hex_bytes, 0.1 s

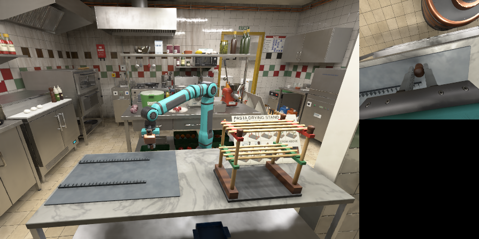R -185 530 947, 0 100 0, 100 0 10, 24. Base. Camera 589, 0 34 94, 100 0 0

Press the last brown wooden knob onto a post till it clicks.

7908AC731800800800D9D800800800
